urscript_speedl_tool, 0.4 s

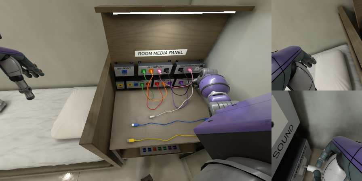R 456 514 565, -40 78 47, 90 43 6, 1, tips 17 35 106, 19 56 109, 7 46 62, -10 43 55. L -321 189 217, 0 100 0, 45 0 -89, 96, tips 15 12 123, 21 -106 124, 4 -106 125, -13 -107 122. Base. Head -27 46. Camera 1376, 0 72 70, 100 0 0

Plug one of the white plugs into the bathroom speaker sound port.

speedl(in_tool([0.005, 0.001, 0.004, 0.00, 0.00, 0.00]), a=5) # right
rq_move(255) # right
set_thumb([0.002, 0.011, -0.006]) # right
set_index([0.002, -0.010, -0.007]) # right
set_middle([0.000, 0.000, 0.000]) # right
set_ring([0.000, 0.000, 0.003]) # right
speedl(in_tool([0.000, 0.000, 0.000, 0.00, 0.00, 0.00]), a=5) # left
rq_move(0) # left
set_thumb([0.000, 0.000, 0.000]) # left
set_index([0.000, 0.000, 0.000]) # left
set_middle([0.000, 0.000, 0.000]) # left
set_ring([0.000, 0.000, 0.000]) # left
set_base([0.000, 0.000, 0.000])
set_head([0.00, 0.00])
